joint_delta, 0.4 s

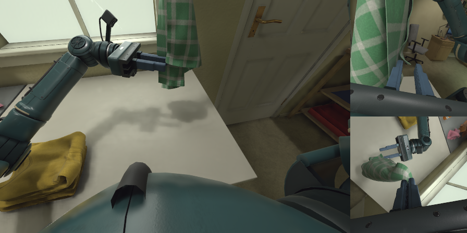R joints 125 16 -67 37 -68 114 -118, 507 -113 1290, 9 49 -87, 31 81 49, 2. L joints 64 20 -50 83 132 -68 -60, 450 -68 1048, -35 -93 -10, -94 35 1, 24. Torso joints 299. Base. Head -14 48. Camera 105 -19 1225, 64 -16 -75, -24 -97 0

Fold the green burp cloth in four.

R500500500500500500499501 L509496503496500498508500 B500500500
